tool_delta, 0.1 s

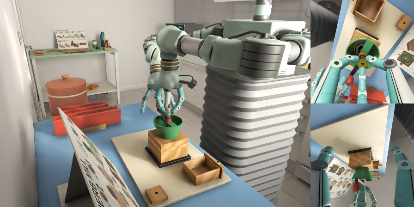R 22 375 881, 9 82 -56, 92 -29 -27, 142, tips 0 -82 147, 71 41 147, -71 41 146. L 47 322 727, 0 100 -1, -15 0 -99, 20, tips 0 18 146, 15 -9 146, -17 -9 146. Base. Camera 513, 0 38 93, 100 0 0

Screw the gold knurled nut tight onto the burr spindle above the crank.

R500500500500500500500t500500500m500500500 L500500499500500577485t500484492i481510489m521512488
